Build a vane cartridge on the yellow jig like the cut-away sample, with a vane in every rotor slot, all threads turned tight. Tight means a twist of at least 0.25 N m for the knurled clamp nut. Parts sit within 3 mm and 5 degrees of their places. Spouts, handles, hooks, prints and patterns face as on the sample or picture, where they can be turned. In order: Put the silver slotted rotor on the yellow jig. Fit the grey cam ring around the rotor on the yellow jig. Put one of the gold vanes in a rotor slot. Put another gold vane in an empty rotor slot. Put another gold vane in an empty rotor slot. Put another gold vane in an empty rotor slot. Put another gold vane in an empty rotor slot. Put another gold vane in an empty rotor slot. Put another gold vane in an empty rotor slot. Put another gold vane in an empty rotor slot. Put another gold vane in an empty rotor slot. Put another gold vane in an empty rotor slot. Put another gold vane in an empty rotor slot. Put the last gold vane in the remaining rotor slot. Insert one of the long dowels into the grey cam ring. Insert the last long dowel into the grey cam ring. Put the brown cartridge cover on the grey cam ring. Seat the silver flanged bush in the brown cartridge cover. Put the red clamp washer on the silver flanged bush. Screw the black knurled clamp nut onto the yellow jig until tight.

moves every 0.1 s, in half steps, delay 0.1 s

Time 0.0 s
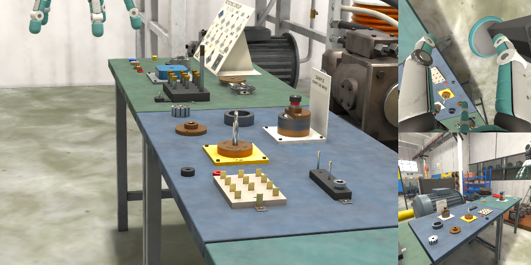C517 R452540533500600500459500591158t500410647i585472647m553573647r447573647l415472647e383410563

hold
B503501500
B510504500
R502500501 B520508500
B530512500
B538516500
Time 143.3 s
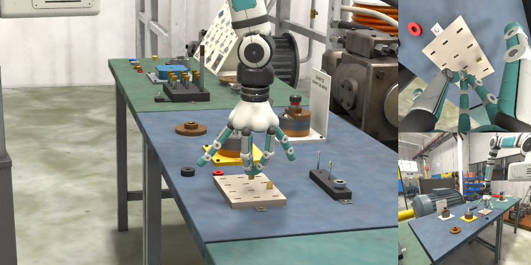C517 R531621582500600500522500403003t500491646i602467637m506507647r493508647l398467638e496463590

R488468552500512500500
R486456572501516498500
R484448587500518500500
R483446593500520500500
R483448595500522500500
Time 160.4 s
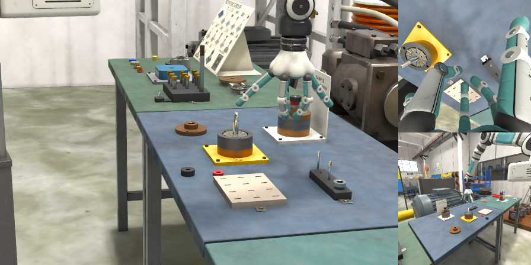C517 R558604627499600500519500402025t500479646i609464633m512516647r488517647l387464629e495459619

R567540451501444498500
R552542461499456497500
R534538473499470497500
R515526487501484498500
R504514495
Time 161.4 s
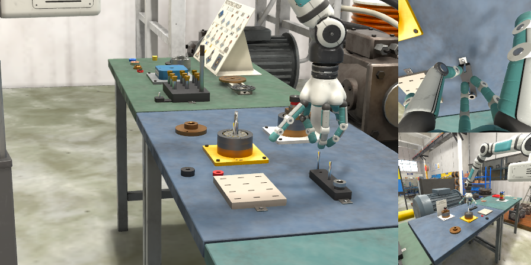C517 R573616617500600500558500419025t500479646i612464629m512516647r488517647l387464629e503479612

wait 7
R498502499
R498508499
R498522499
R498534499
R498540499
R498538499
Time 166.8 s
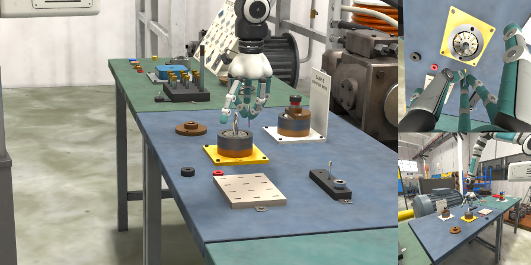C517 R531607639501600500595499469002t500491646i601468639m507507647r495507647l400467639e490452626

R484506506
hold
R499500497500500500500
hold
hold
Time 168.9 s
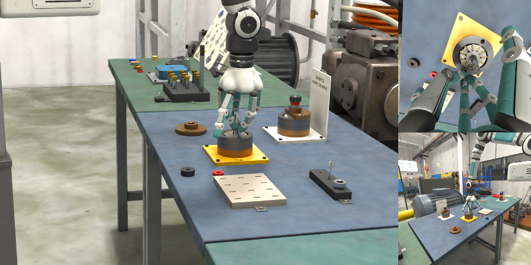C517 R528616640500600500597500474002t500491646i598468640m507507647r495507647l402468640e492458629

R499500497
hold
hold
R499500497m497497497r503497498l501500501
R499504497
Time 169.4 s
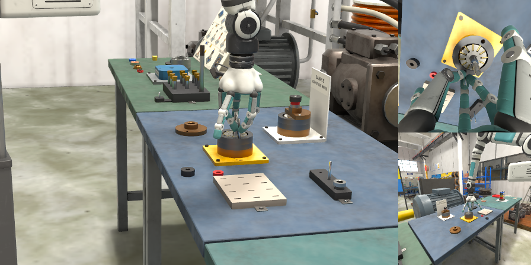C517 R528616640500600500597500474002t500491646i598468640m507507647r495507647l402468640e492458629

R501512498
R501516498
R501512498
R499506497
R498502499
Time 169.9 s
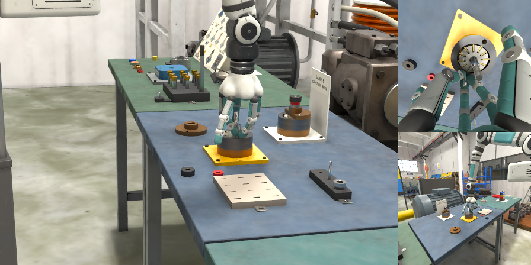C517 R528619640500600500597500474002t500491646i598468640m506508646r495507647l403468641e494461630

R498500499
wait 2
Rt500502499m499498499r501498499
Rt500499500m500499500r500499500
Rm500501500r500501500
Rt500499500m500501500r500501500
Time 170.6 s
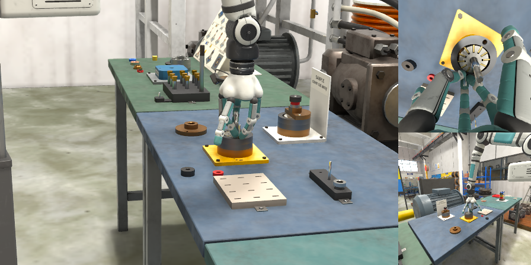C517 R528620640500600500597500474003t500491646i598468640m507508647r494507647l403468641e494461630

Rt500499500m501501500r499501500
Rt500499500m501501500r499501500
Rt500497500m502502500r498502500
Ri507498496m501502500r498503500l493498495
Ri510496493r498503499l489496492
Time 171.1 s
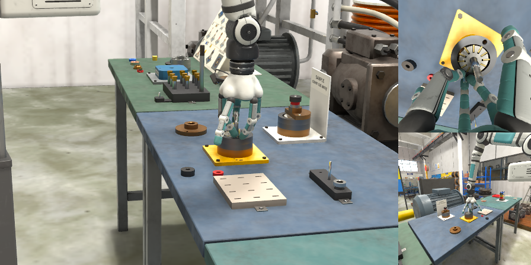C517 R528620640500600500597500474008t500488646i598468640m508509647r493509647l403468641e494461630

Ri510496492r499502499l489496492
Rl492497493
Rl494498495
R499494497
R499490497
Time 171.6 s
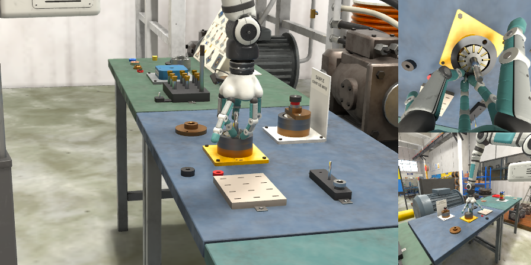C517 R528620640500600500597500474012t500486647i607465635m509511647r492512646l390464631e494461630

R501480498
R500468500
R500466500
R501476498
R501488498
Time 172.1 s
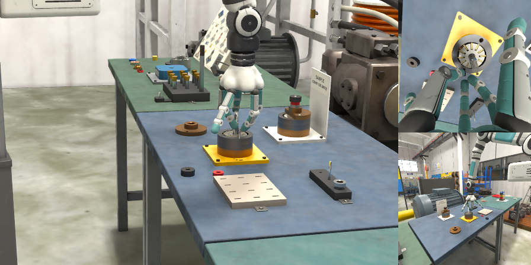C517 R528614640500600500597500474012t500486647i607465635m509511647r492512646l388463629e492456629

hold
R498498499
hold
hold
R499498497t500503500i506498494m497497500r502498500
Rt500505500m496496500r503496500
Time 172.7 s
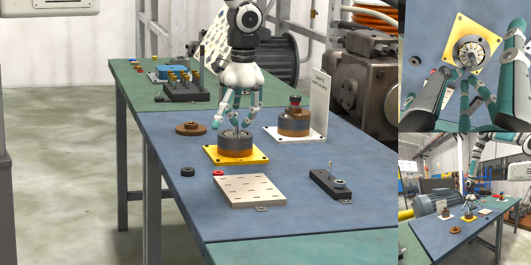C517 R528612640500600500597500474012t500486647i607465635m509511647r492512646l388463629e491455629

Rt500505500
Rt500505500m496495501r503496500
Rt500505500m495494501r504495500
Rt500504500r505494502
R498500499t500504498i504499496m494494498r506494499
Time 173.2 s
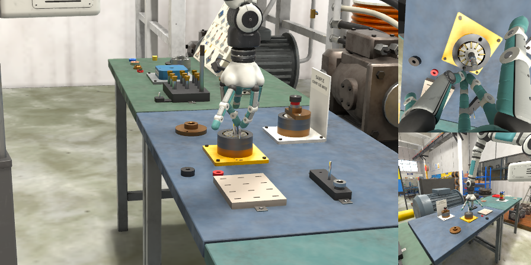C517 R529612640500600500597500474001t500493647i608465633m506506650r493507649l388463629e491455629

R498502499t500515490i502500498m487485490r511488488l503501503
R499508497t500509495i495502504m491490494r508492491l506502505
R499514497t500504498i494502504m494495497r504498494l506502505
R499518497i498500501l506502505
R498518499t500506497i504499497m492492495r506495495l506502504
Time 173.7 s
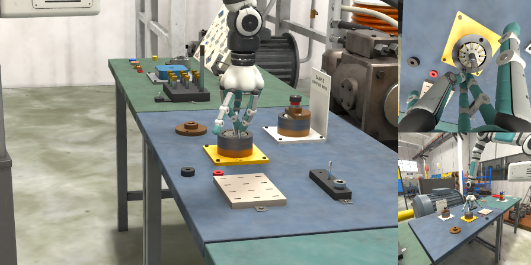C517 R529615640500600500597500474000t500495646i600467640m506505651r493506648l393465634e492457629

R498522499i508498494l503501502
R499526497i508497493l500501500
R499524497i507498495l497499498
R497526497l497499498
hold
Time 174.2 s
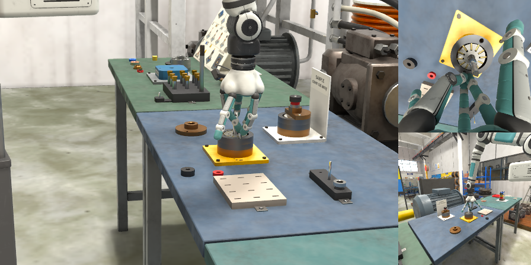C517 R529617640500600500597500474000t500498645i606466635m506506651r493507648l395466636e493460630

R497526497l498500499
R497520497i499500500
R497510497
R497506497l498499498
hold
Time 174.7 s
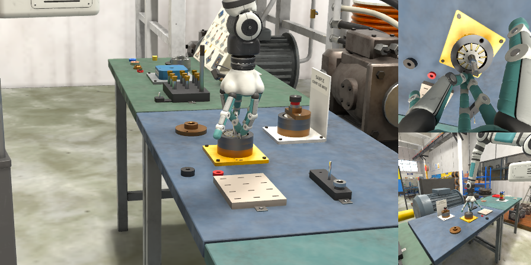C517 R529617640500600500597500474000t500498645i607465634m505506651r494507648l393465634e493459629

hold
R497502497t500503498l497499497
R498492495500498500500t500498500i502499499m495495497r504497497
R505476489500490500500t500489501i504499497m501504498r499505498
R518458479500480500500t500485500i505498496m506511497r495510499l497499498
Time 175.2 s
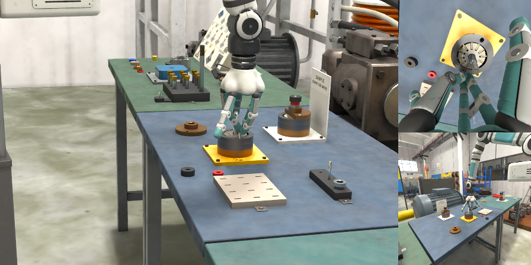C517 R529616639500600500597500476000t500494646i608465633m506505651r493506648l393465635e493459629

R542456459500460500500t500486501m507512497
R562466444500442500500t500492500m508513500l496499497
R573478433500432500500m504505499l496499496
R576486431500428500500t500499500m501502499l497499497
R573492432500428500500l497499497
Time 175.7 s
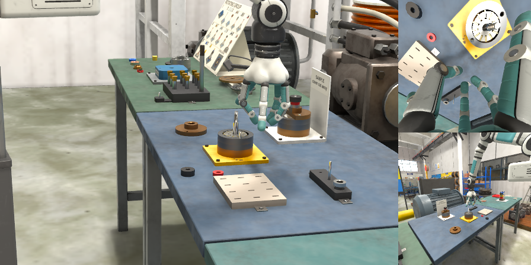C517 R544607626500600500597500523025t500480646i613463629m513517647r488516647l390464632e493455620

R573498432498428499500
R573502432498426499500
R573508432499426497500
R573516433501430498500
R568522438500434500500
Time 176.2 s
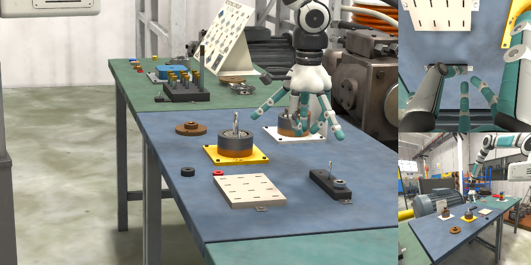C517 R565608608500600500560500580025t500479647i613463629m512517647r488516647l389464631e499465608

R555530450498444499500
R540534463499460497500
R521526481499478497500
R505514493
R498504499
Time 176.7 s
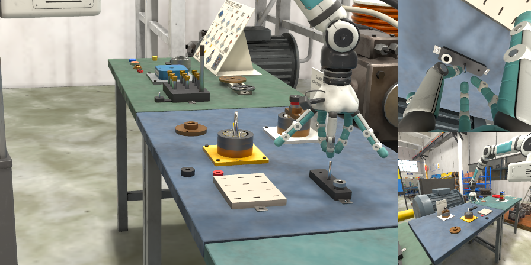C517 R576616597500600500526500597025t500479647i613463629m512517647r488516647l389464631e503481602

R497500501500500500500
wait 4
R497498501
hold
R497498501
hold
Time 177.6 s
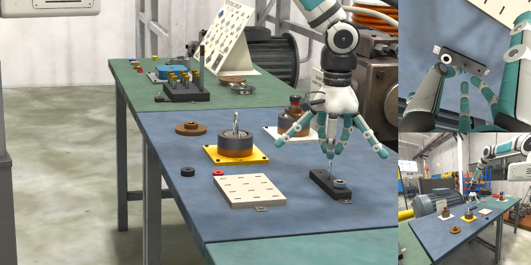C517 R576616598500600500526500597025t500479647i613463629m512517647r488516647l389464631e503482602

hold
R497502501
R497508501
R499522502
R499534502
R499540502
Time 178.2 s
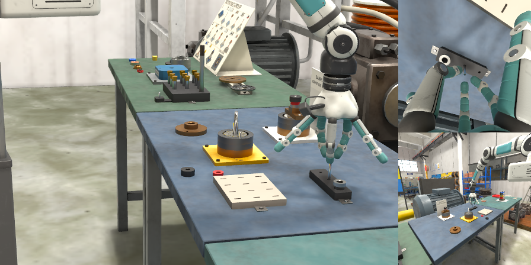C517 R576620598500600500526500597025t500479647i613463629m512517647r488516647l389464631e504484602

R497538501
R497526501
R498512499
R498502499
hold
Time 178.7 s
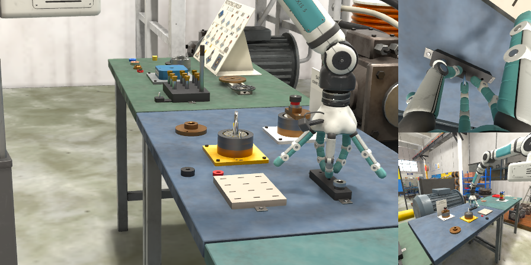C517 R576628598500600500526500597025t500479647i613463629m512517647r488516647l389464631e505492602

hold
Rt500504500m498497500r503497500l498499498
Rt500505500m497496500r503495500
Rt500505500m497496500r503495500
Rt500505500m497495500r504495500
Rt500505500m497495500r504495500
Rt500505500m497495500r504495500
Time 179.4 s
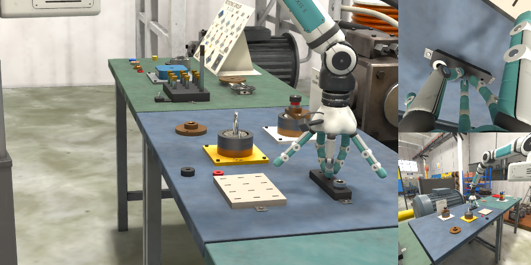C517 R576628598500600500526500597014t500485647i613463629m509513647r491512647l388463630e505492602

Rt500505500m496495500r504494500
Rt500505500m496495499r505494501
Rt500506500m494494502
Rt500503498m497496499r504495496
Rt500505496i497501503m496495495r505493494l503501503
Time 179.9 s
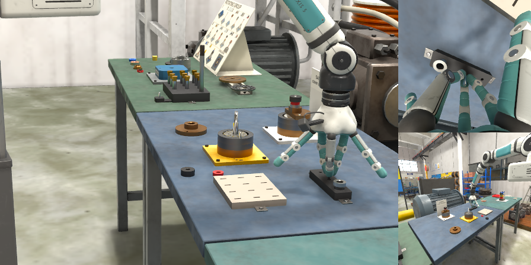C517 R577627598500600500526500597003t500491648i613463629m506508650r495507651l387463629e505492602

Ri495502505m497495493r504494494l505502505
R498496499i494502505m497496495l506502505
R498492499t500505497i495502504l505502504
R498482499
R497470501i495502504m498496497r503495497l505502504
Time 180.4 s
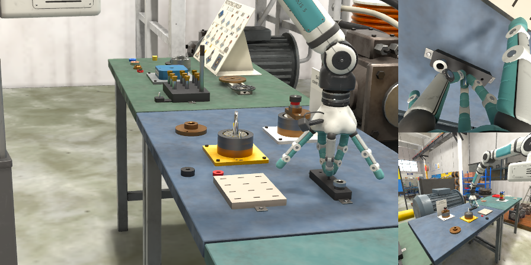C517 R576627598500600500526500597002t500491647i606465635m506507648r495506648l394466635e505492602

R497460501i495502504l505502504
R497458501
R498466499
R498478499
R498490499
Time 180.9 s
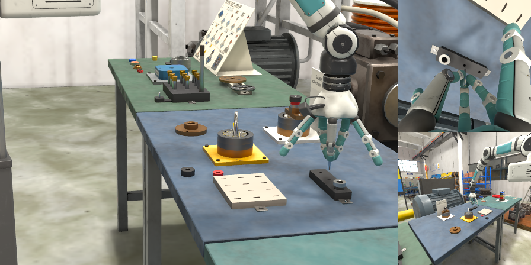C517 R576618598500600500526500597002t500491647i601467639m506507647r495506648l399468639e504484602

hold
hold
R497492503500498500500r502494497
R492486508500494500500
R480474522501484498500
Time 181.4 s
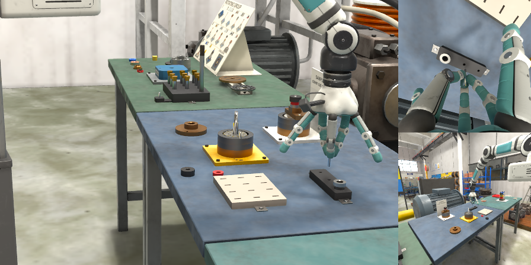C517 R576616598500600500525500597002t500491647i600468639m506507647r495506648l400468639e504482602

R464464539500472500500
R449454556500458500500
R437452569500448500500
R432454577500444500500
R430458581500442500500
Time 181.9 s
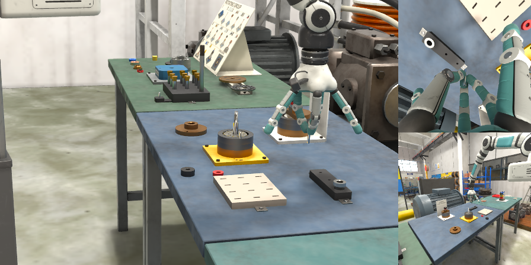C517 R564606612501600500489500599002t500491647i600468639m506507647r494506648l400468639e499467609

R430462581500440500500
R428466580499440502500
R427470582499440502500
R427474582502438501500
R427482582502438501500
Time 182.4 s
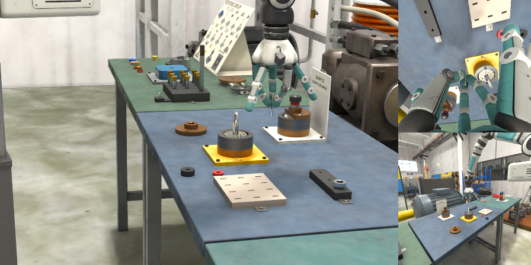C517 R545597635501600499437501577002t500491647i600468639m506507647r494506648l400468639e490451622

R427492582500438500500m499496498r504494496
R430510581499440502500
R435528574501446503500
R453546552502460501500
R470554528502476501500
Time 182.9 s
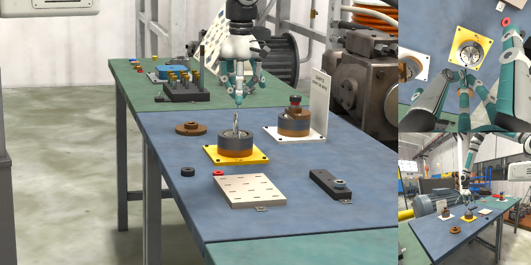C517 R526600657500600500405500533002t500491647i600468639m507507647r495506648l399468639e483446636

R487540510
R497520501
R499506497501500498500
hold
hold
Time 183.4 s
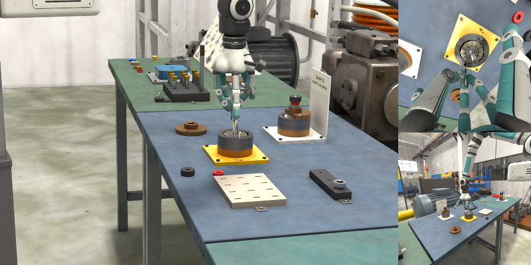C517 R524608659500600500403500526002t500491647i600468639m507507647r495506648l400468639e485452640

hold
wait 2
R500498496
hold
R500498496
hold
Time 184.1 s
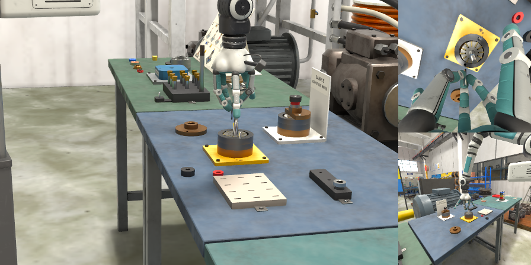C517 R524608659501600500403501526002t500491647i600468639m507507647r495506648l400468639e485452640

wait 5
R499502497
R499508497
R499520497
R498528499
R500526500
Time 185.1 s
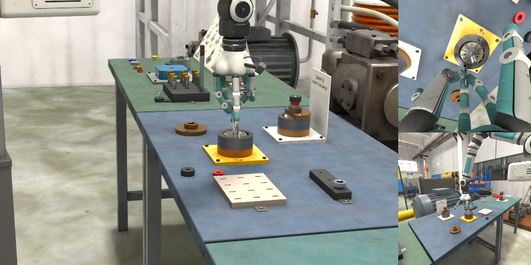C517 R524610659500600500403500526002t500491647i600468639m507507647r495506648l400468639e486454641

R499520497
R499514497
R499508497
hold
Rr502494497
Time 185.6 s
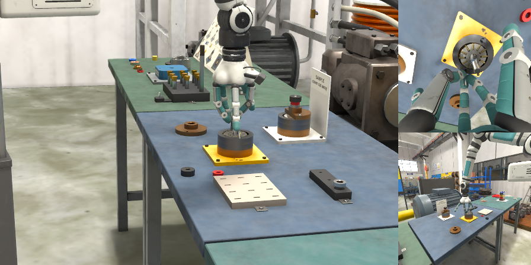C517 R524615659500600500403500526002t500491647i600468639m507507647r495506648l400468639e488459642

hold
hold
R499502497
R499506497
R499512497r504496497
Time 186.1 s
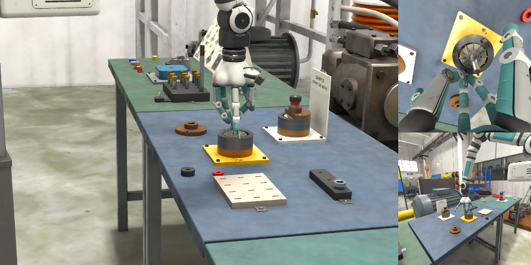C517 R524616659501600500403501526002t500491647i600468639m507507647r494504648l400468639e488459642

R497514497
R497512497
R497508497
hold
hold
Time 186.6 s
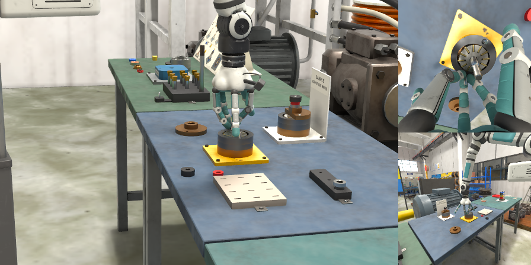C517 R524619659501600500403500526002t500491647i600468639m508507647r494504648l400468639e489462642

R499498497m497497497r504497497
hold
Rt500504498m497497498r503498498
Rt500501500m499499500r501499500
Rt500499500m500500501r500500499
Rm501500500r500500499
Rt500499499m501500499r499501499
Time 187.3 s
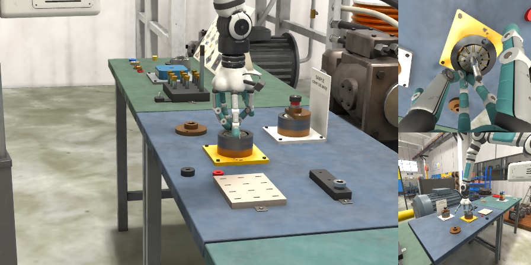C517 R524619659501600500403501526003t500490647i600468639m508508648r494505648l400468639e489462642

Rt500499500m501501500
Rt500497500m502503500r498503500
Rt500496500m502503500r498503500
Rt500497500i503499497r498504500l497499497
Rt500499500i508497494m499501500r499504500l492497494
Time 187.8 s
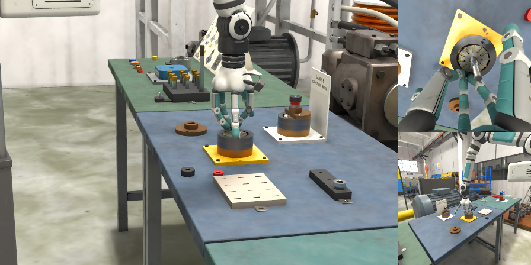C517 R524619659501600500403501526009t500487647i600468639m510510647r492508647l400468639e489462642

Ri510497492l490496492
Ri508497493m498500499l492497493
R499496497i504499496m499500499r500501500l495498496
R499492497r501500500l497499497
R499486497i506498494
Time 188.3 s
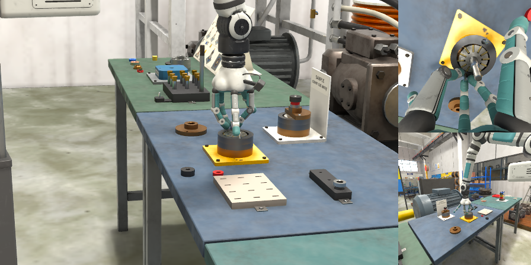C517 R524619659501600500403501526012t500486647i608465634m508511647r491511647l390464632e489462642

R497474497
R497466497
R498470499i504499496
R498482499i504499496
R499492497
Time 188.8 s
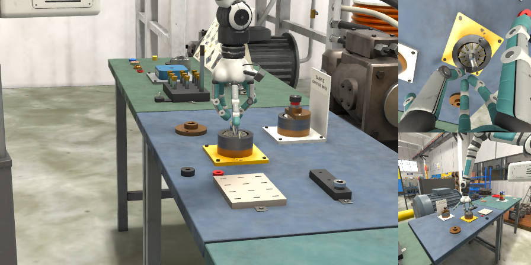C517 R524613659501600500403501526012t500486647i610465632m508511646r492511647l387463629e487457641

hold
R499498497
hold
Rt500502500i503499497m499499500r502498500
Rt500505500m497496500r503495500
Rt500505500r503495499
Rt500505500m497496500r504494501
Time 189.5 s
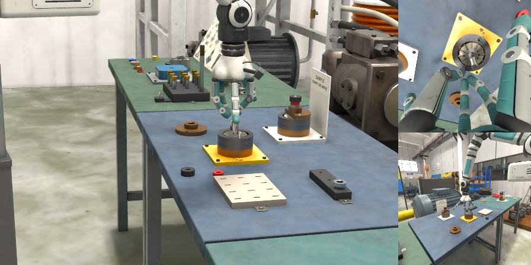C517 R524612659501600500403501526007t500489647i610465632m507509647r493509648l387463629e487456641

Rt500505500m496495501r505494501
Rt500505500m495495502
Rt500508495i502499498m493493494r509490495l502501501
R499502497t500520486i499500500m486484484r516480486l505502505
R499504497t500515490i493502506m489488488r513485490l506502505
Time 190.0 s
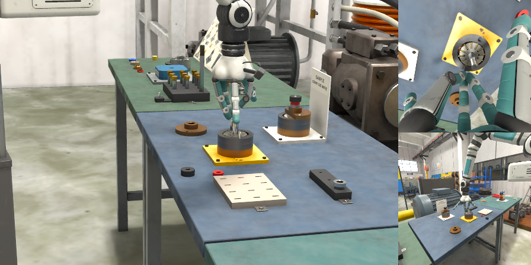C517 R524612659501600500403501526000t500494647i610465632m506505649r494504650l389464630e487456641

R499510497t500508496i491503507m492494495r509492494l506502505
R499516497t500502499i493502505m495498498r506496497l506502505
R499518497i499500501r505496497l506502505
R499520497t500505497m494495496r508493495l506502504
R497524497i503499497l501500500
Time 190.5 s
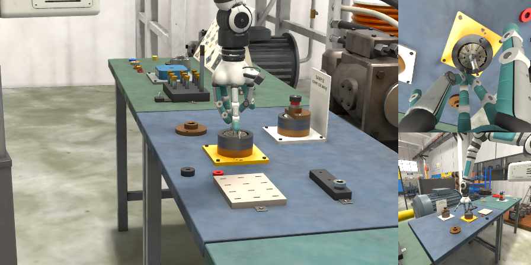C517 R524616659501600500403501526000t500496645i602467639m506506649r495504650l397467638e488458642

R497524497i505499496r507492495l497499498
R497522497i504499497m494493496l495498496
R495522496
R493522495l496499497
R493520495i501499499
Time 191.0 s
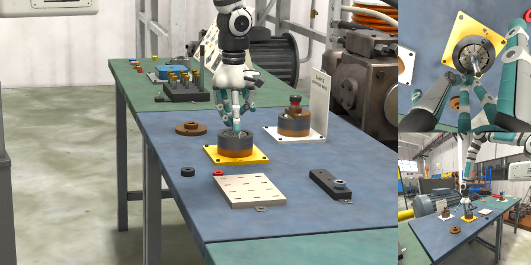C517 R524617659501600500403501526000t500498644i607466635m505507649r495507651l397467638e489461642

R493512495i502499498
R493504495
R495502496
Rt500503499i499500501l498499498
hold
